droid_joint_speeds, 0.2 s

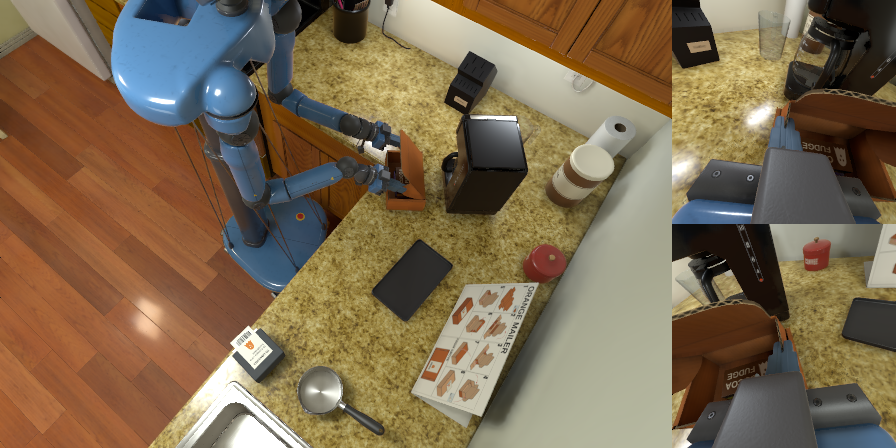R joints -30 -6 108 -31 -44 37, 552 -37 133, 89 10 -44, 9 -99 -5, 2. L joints -22 -14 116 -41 -50 48, 522 158 136, 88 19 -43, 23 -97 4, 2. Torso joints 815. Base. Camera 476 -874 1458, -8 44 -90, 97 22 2

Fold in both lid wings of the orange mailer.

[-0.10, -0.24, -0.36, -1.27, 0.89, 1.24, 1.00, -0.15, -0.23, -0.40, -1.28, 0.68, 1.27, 1.00, 0.000, 0.000, 0.000, 0.00]
